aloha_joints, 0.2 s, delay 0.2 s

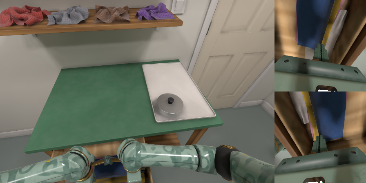R joints 39 16 -79 105 74 -117 30, 291 -15 749, -1 0 -100, 100 0 -1, 2. L joints 43 42 -83 119 71 -100 19, 294 152 748, 1 -1 -100, -100 -1 -1, 2. Torso joints 335. Base. Head -8 45. Camera 148 -11 1373, 70 -10 -71, -14 -99 0
[0.746, 0.726, -1.454, 2.080, 1.233, -1.743, 0.336, 0.02, 0.676, 0.273, -1.378, 1.835, 1.298, -2.045, 0.526, 0.02, 0.335, 0.000, 0.000, 0.000, -0.140, 0.784]

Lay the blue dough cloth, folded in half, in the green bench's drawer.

[0.725, 0.732, -1.465, 2.099, 1.205, -1.744, 0.359, 0.00, 0.661, 0.277, -1.394, 1.855, 1.284, -2.050, 0.550, 0.01, 0.335, 0.000, 0.000, 0.000, -0.140, 0.784]
